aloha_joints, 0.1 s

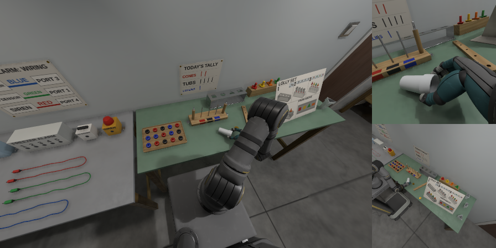R joints 48 46 -22 126 110 73 -96, 349 -242 27, 59 58 -57, 70 -71 0, 42, tips 13 12 104, 18 67 106, 3 66 105. Torso joints 530. Base. Camera 11 139 694, 58 -15 -80, -26 -97 0
[0.831, 0.797, -0.383, 2.196, 1.915, 1.280, -1.668, 0.52, 0.013, 0.012, 0.104, 0.018, 0.067, 0.106, 0.003, 0.066, 0.105, 0.530, 0.000, 0.000, 0.000]

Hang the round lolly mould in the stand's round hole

[0.832, 0.797, -0.383, 2.195, 1.914, 1.280, -1.668, 0.33, 0.013, 0.019, 0.103, 0.018, 0.062, 0.105, 0.003, 0.064, 0.105, 0.530, 0.000, 0.000, 0.000]
